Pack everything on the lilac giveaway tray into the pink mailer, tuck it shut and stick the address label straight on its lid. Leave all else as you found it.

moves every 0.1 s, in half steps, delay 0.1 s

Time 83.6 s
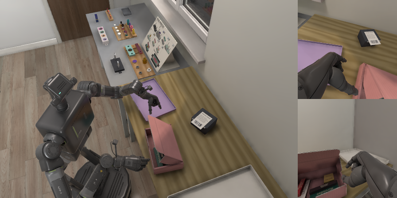C548 R486799401560567543579460452013t515527624i515567626m506543574r490540566l478539560e393805332 L502809496525574438436464432065t515508624i515401626m507456574r490460566l478461559e430818545

R493498511500494500500 L475498515500494500500 B506505488
R496498508 L482498510 B504503491
R498498505502498499500 L487498506 B502502494
R496498501 B501501497
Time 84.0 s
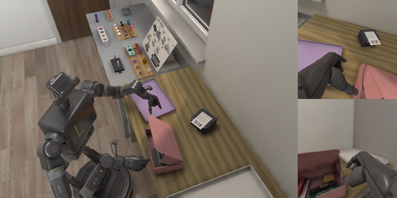C548 R486799401560567543579461452013t515527624i515567626m506543574r490540566l478539560e392805333 L502809496525574438436464432065t515508624i515401626m507456574r490460566l478461559e432819546

hold
hold
L499498498
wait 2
R500484519488494496500 L535500486498512511500e537470510
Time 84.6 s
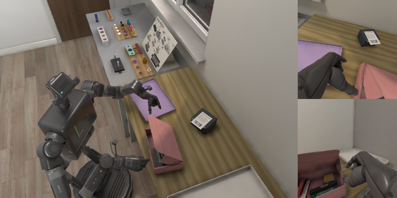C548 R486799401560567544578461452013t515527624i515567626m506543574r490540566l478539560e392805333 L502809496525574438436464432065t515508624i515401626m507456574r490460566l478461559e431819546

R501468540478488493500 L569500472495522523500e574440519
R507462557471484491500 L591502465493528528500e591418520
R511464564471482491500 L595504463491528529500e590428497
R511464568471482491500 L595506461491528529500e588448461
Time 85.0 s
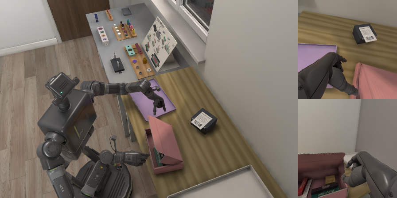C548 R486794409560570538580451465013t515527624i515567626m506543574r490540566l478539560e402803337 L514810490504574433433452443065t515508624i515401626m507456574r490460566l478461559e447806548

R508464567473484490500 L591506458491528529500
R508466567473484490500 L590506454491528529500
R508466567473482490500 L588506453491530529500
R508464567474482492500e565464535 L574508449492530526500
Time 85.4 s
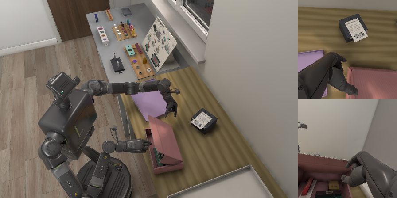C548 R489787423561573532579440485013t515527624i515567626m506543574r490540566l478539560e415799344 L532811483476568430435435459065t515508624i515401626m507456574r490460566l478461559e465797533

R508464567473484490500e564458537 L555512445492528526500
R507464570473484490500 L532516434492528526500
R506466566473484490500 L509518427492528526500
R504468560476484491500 L485522420492528526500
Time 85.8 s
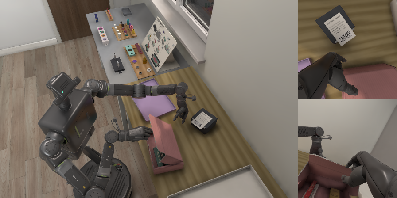C548 R491781436562574525576435505013t515527624i515567626m506543574r490540566l478539560e427791352 L541814472451556434442422476065t515508624i515401626m507456574r490460566l478461559e477786515

R503472552478486493500 L471522421494528525500
R502478537485490494500 L469520434496522520500
R501484527490494497500 L474512450496516514500
R500492513495496498500 L485506474498508507500
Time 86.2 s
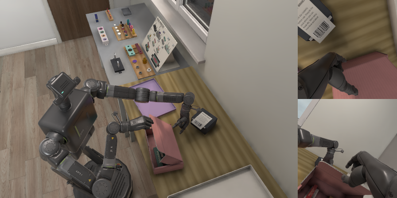C548 R492776446564574520572433520013t515527624i515567626m506543574r490540566l478539560e433785358 L536818458432544442453412489065t515508624i515401626m507456574r490460566l478461559e480778500

R498496505
hold
hold
hold
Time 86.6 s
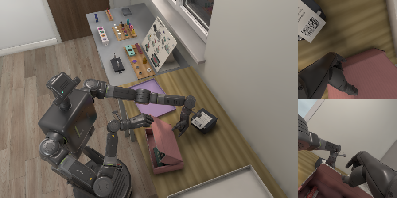C548 R493776447564574520571433522013t515527624i515567626m506543574r490540566l478539560e434785358 L535819456429542443455411491065t515508624i515401626m507456574r490460566l478461559e481777499

hold
hold
R494496496 L493496498
hold
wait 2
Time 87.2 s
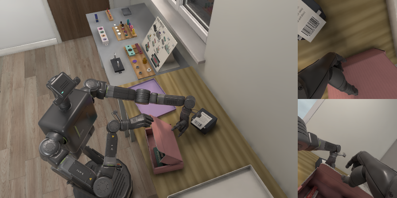C548 R492775447564574520571433522013t515527624i515567626m506543574r490540566l478539560e434785358 L535819456429542443455411491065t515508624i515401626m507456574r490460566l478461559e480778499

R501514496501500497500t500502500i500495500e493506492 L492498496
R504532494t500505500i501493500 L488500496499500498500
R513538495501500497500i501493499 L484502495501500496500
R517532501t500504500i501493499 L484502497
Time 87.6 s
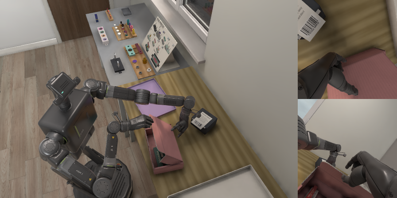C548 R493779446565573520570432522008t515530624i515562626m506543574r490540566l478539560e432788357 L534819455430542443454412491065t515508624i515401626m507456574r490460566l478461559e479782501

R511518502t500504500i500494500 L484502497501498496500
Rt500504500 L484502495
Rt500504500i501495500 L484502495501500496500
Rt500504500i501495499 L484502495
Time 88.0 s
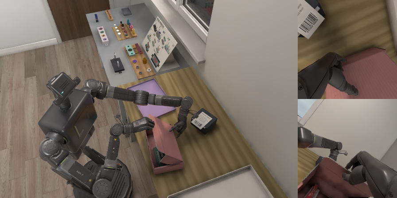C548 R496783447565573521570432522000t515535624i516556626m506543574r490540566l478539560e431790357 L531820455431545443452413490065t515508624i515401626m507456574r490460566l478461559e477788504

Rt500505500 L489500498
Rt500505500i500499500
Rt500502499i500497499
R497500497501500497500t500506497i501492497m500500498r500500498l500500498
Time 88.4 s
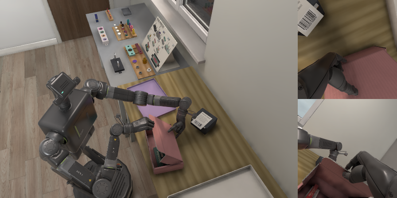C548 R496783447565573521570432522000t515538625i516554626m506543574r490540566l478539560e431790357 L530821455432545443451414490065t515508624i515400626m507456574r490460566l478461559e477789505

R492506496504500486500t501507497i502489496m501500497r500500497l501500497
R488512496508500474500
R484518495511500464500t500508498m500500497r500500497l501501497
R484522495510500463500m500500497r500500497e451566493
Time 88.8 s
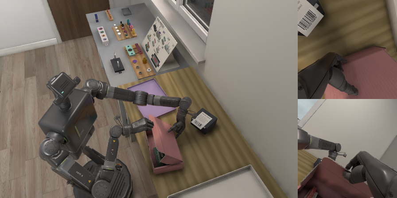C548 R495784446573564523562424519000t515538624i517552625m507543571r490540563l479539557e426797356 L530821455432545443451413490065t515508624i515400626m507456574r490460566l478461559e477789505

R486526496510500463500i501491497m500500497l501501498e451566498
R490528497511500464500t500507498m500500497r500500497l500500498
R495532498511500464500
R497532497511500464500t501505498m500500497r500501497l500500498 Li500498499
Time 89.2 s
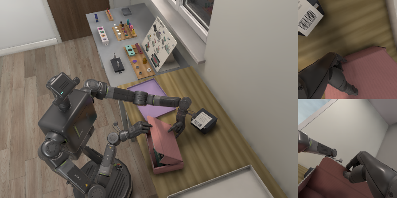C548 R492787446586542527540409513000t515540624i516554626m506543567r490540560l479540554e416810356 L530820455432546443451414490065t515508624i515399625m507456574r490460566l478461559e477789505

R501536497511500464500
R504538499511500464500e461542522
R508540499511500464500t500503499m500501498r500501498l500501499 Li499500500
R511540501510500467500 L497502497501500502500
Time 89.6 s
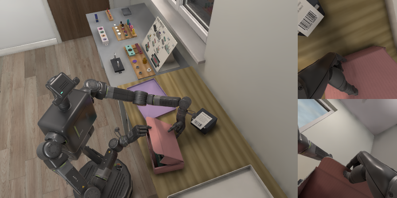C548 R491791446594517530517402505000t515542623i516556626m506543565r490541558l479540552e408819360 L530820455432546443450414490067t515508624i516397625m507456574r490460566l478461559e477789505

R515542501510500467500 Li498503500
R518540502511500464500m500501499r499501499l500501499 Li498505501
R518536502511500464500 Li498506501
R516532503510500467500 L493502498i498506501
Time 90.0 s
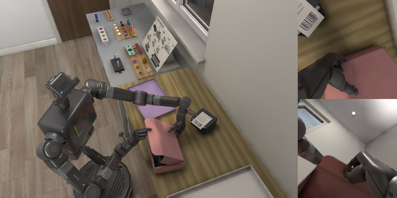C548 R493797446595493530493400497000t515541623i516555626m506545563r490542556l478541551e410820365 L531820455433547443449414489067t515508624i516397624m507456574r490460566l478461559e477789505

R511522502507500477500 Li498505500
Rt500501500i502487496r500501500 Li498505500
Li497504500
Li497503499
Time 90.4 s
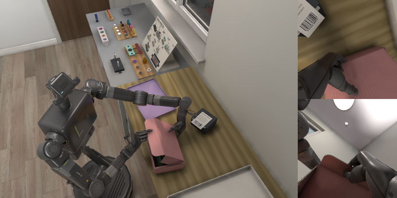C548 R494799446593478530479402493000t515542623i516556627m507545562r490543556l478542551e412820369 L531820455433547443449414489066t515508624i516398625m507456574r490460566l478461559e477789505

Li498502499
Li498502499
R508506499500500500500t500506498i504480491m500500501
R511510501501500496500t501510496i505476489 Li498505502
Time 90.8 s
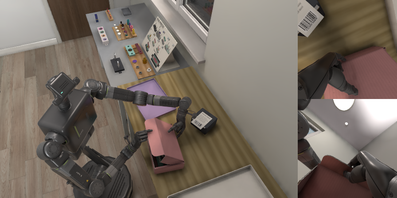C548 R494799446593478530479402493000t515541623i516555627m507545562r490543556l478542551e413820369 L530820454432546443450414490067t515508624i515395623m507456574r490460566l478461559e477789505

R515516501502500493500t501511496i505476489
R518518502501500491500i504478490 Li499507503
R518518502503502490500 Li499508503
R516516503503502490500m500500499 Li499509503
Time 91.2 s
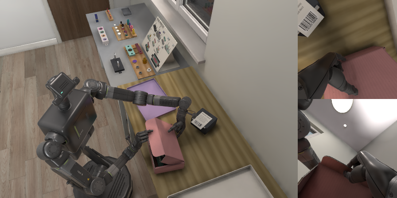C548 R495801447591472530473404491000t515542623i517554626m507545563r490543556l478542551e415820373 L530820455433547443449414490068t515508624i515395624m507456574r490460566l478461559e477789505

R511512502502500493500t500511496 Li499509502
R509506501 Li499508502
hold
hold
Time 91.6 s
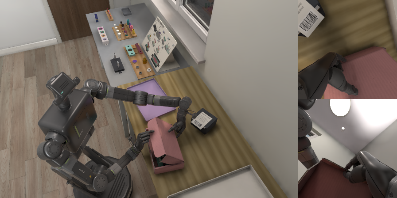C548 R497802447590467529468406490000t515540624i517554626m507545562r490543556l478542551e416820376 L531820455432546443450414490066t515508624i515398625m507456574r490460566l478461559e477789505

Li499508502
Rt501510496i502484493 Lt500501500i499507502
R502504499t500503499i500494498 L493498498
R502506499498500507500t500499500i500501500 Lt500501500
R502508499497500510500i501501500 L490498497
R502508499496500512500t500497500i501500499 L490498497500500500500
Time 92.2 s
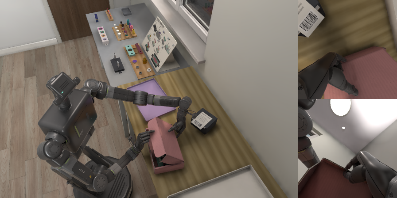C548 R497803447591470529471405490000t515539624i516559627m507545562r490543556l478542551e416820375 L531820455432546443450414490067t515509624i515398625m507456574r490460566l478461559e477789505

R502508499494502515500t500497500i501498499
R499508498494502519500t500494500i500501498m500500502r500499501l500499501 L490498497500500500500
R497510497493500522500t500488501i499505498m500497504r500500503 L490498497502500499500
R497510497491500524500t500484501i499510497m500499505r500499504l501498505 L490498497501500497500
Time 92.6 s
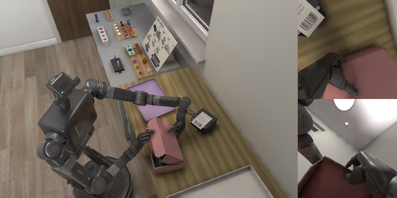C548 R497805447593481530482402494008t515533624i516568626m507544564r490543557l478541552e413821372 L530820455433548443448415489067t515509624i515398625m507456574r490460566l478461559e476790506

R497512497492500526500t500484501i499512497m500498508r500499503l501499503 L490500497501502496500i499506502
R494512496493500528500t500490500i499509497m500500506r500498506l500499503 L490500497501502496500
R492514496491500530500m500500506l500499505 L490498497502500493500
R490514495489500531500r500499504 L489498498502500493500
